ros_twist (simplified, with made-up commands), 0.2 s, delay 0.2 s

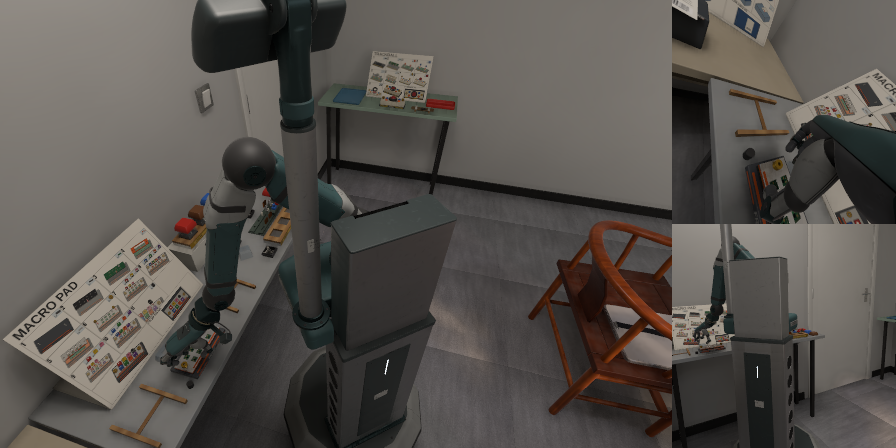R 56 483 811, 2 4 -100, 0 100 4, 34, tips 15 11 116, 16 78 111, 6 43 74. Base. Camera -522 320 1691, 69 -31 -65, -41 -91 1

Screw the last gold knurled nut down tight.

twist: {linear: {x: 0.015, y: 0.022, z: -0.013}, angular: {x: 0.08, y: -0.43, z: 0.55}}
gripper: {position: 0.024}
thumb: {thumb_x: 0.000, thumb_y: 0.000, thumb_z: 0.000}
index: {index_x: -0.001, index_y: -0.003, index_z: -0.001}
middle: {middle_x: 0.000, middle_y: 0.000, middle_z: 0.000}
cmd_vel: {linear: {x: 0.000, y: 0.000}, angular: {z: 0.00}}
